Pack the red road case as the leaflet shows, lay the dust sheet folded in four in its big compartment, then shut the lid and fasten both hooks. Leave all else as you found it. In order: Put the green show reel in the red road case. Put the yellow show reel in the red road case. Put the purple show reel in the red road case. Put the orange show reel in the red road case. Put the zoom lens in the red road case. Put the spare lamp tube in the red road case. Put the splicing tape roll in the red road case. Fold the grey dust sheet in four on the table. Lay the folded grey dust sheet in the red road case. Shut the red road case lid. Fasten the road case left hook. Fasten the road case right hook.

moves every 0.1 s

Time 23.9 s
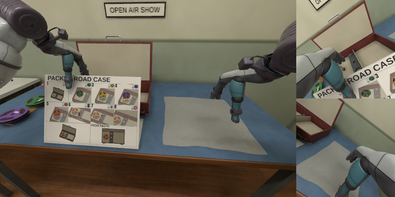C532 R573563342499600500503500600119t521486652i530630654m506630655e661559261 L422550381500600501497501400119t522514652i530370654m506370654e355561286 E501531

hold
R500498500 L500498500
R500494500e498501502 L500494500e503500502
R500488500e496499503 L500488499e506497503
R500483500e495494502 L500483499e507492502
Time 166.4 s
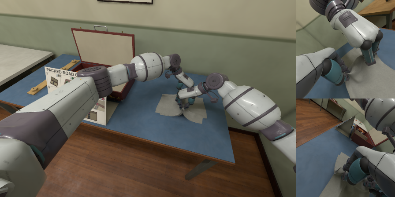C548 R556647368498600501406498533000t522541654i530561654m505562654e635602264 L564647397501600500406501533000t521455653i530437655m507440653e449578348 E515548

Le499472508
Le501472507
Le503471506
Le504472505
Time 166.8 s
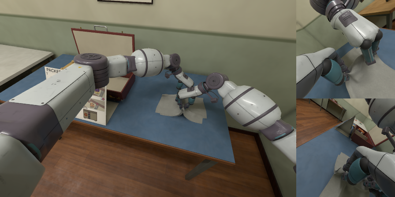C548 R556647368498600501406498533000t522541654i530561654m505562654e635602264 L564647397502600499406502533000t521455653i530437655m507440653e449566351 E515548

L499500500e506473505
Le505477504
hold
hold
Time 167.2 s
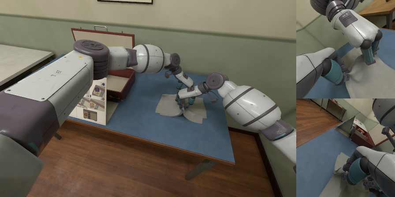C548 R556647368498600501406498533000t522541654i530561654m505562654e634603264 L564647397502600499406502533000t521455653i530437655m507440653e451557353 E515548

hold
hold
R500483500 L500483500
R499466501 L501466500e494478502
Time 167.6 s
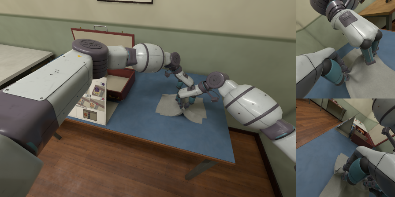C548 R556643368498600501406498533000t522541654i530561654m505562654e635602264 L564643397502600499406502533000t521455653i530437655m507440653e450557353 E515548

R498452502 L501451501e492469502
R495452500 L500451499500499500500e492470502
R494452501 L497451501500499500500e489471501
R492451504500499499500 L494450504501499499500e487471501
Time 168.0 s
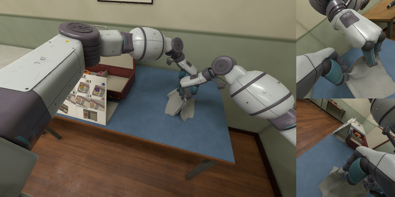C548 R554624369498600501406498533000t522541654i530561654m505562654e636595269 L563623398502600500405502532000t521455653i530437655m507440653e447544354 E515548

R489452506500498499500 L490451505502499499500e483470499
R486453506499498499500 L486452505502498500500e482470498
R484452507499498500500 L484451506503498500500e480470497
R483453507499498500500 L483452507503498500500e480472496
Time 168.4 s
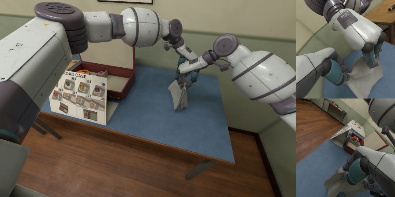C548 R549604372499600501405498530000t522541654i530561654m505562654e634587278 L558603400503600504405501530000t521455653i530437655m507440653e439532354 E515548

R481455508500498499500 L481455508503498500500e480473495
R479455509500498499500 L479455508502498500500e479474494
R472461509500498499500 L471463510502498500500e476480494
R465470510 L463473510e471487493
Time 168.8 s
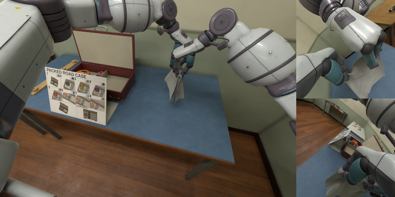C548 R539588375500600500404500527000t522541654i530561654m505562654e628578289 L548587404502600508404500527000t521455653i530437655m507440653e430522352 E515548

R458481512 L455483513501499500500e466493492
R453491512 L451493512e465499492
R451498512 L450499512e466503492
R451499512500500500500 L451498513e469503492
